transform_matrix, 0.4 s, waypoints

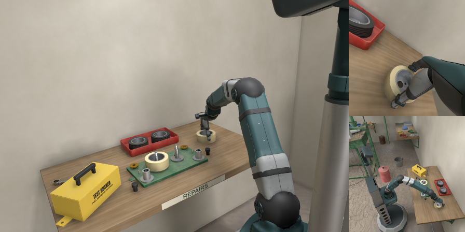R 524 -456 884, 1 0 -100, 69 -72 1, 91, tips 15 -5 125, 21 102 125, 4 99 126. Base. Camera -68 630 1434, 55 -76 -34, -82 -56 -7
matrix: 0.720 0.694 0.006 0.524 0.694 -0.720 -0.003 -0.456 0.002 0.006 -1.000 0.884; gripper: 0.091; thumb: 0.015 -0.005 0.125; index: 0.021 0.102 0.125; middle: 0.004 0.099 0.126
base: 0.000 0.000 0.000

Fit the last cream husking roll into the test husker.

matrix: 0.720 0.694 0.001 0.524 0.694 -0.720 0.002 -0.455 0.002 -0.001 -1.000 0.894; gripper: 0.075; thumb: 0.015 0.018 0.128; index: 0.020 0.087 0.128; middle: 0.004 0.089 0.126
